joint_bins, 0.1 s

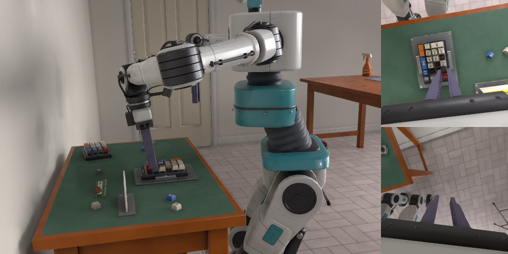R joints 101 91 -99 123 -89 92 -143, 327 -411 912, 0 0 -100, -9 -100 0, 33. L joints 79 59 -91 116 89 -86 -104, 364 245 833, -14 -5 -99, -33 94 0, 16. Torso joints 334. Base. Camera 71 1297 1181, 16 -96 -22, -99 -16 -4

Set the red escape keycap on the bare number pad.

128 128 128 128 128 128 128 66 128 128 128 128 128 128 128 44 128 128 128 128
